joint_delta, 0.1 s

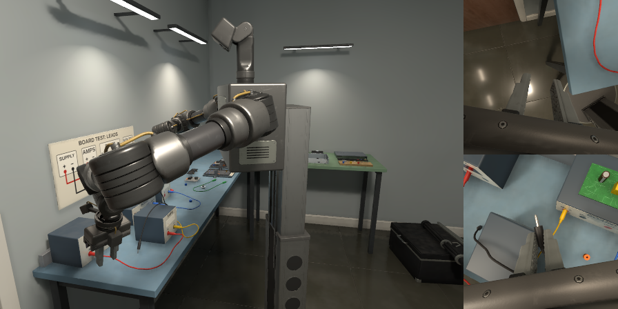R joints 64 54 -82 132 -72 -45 143, 452 -274 199, 47 12 -88, 25 -97 -1, 11. L joints 76 44 -96 110 -61 -20 104, 499 230 166, 20 -21 -96, -72 -70 0, 30. Torso joints 880. Base. Camera 237 982 630, -13 -97 -22, -99 14 -1

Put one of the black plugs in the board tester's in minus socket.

R465472453434462464677490 L501500500501499500502500 B500500500
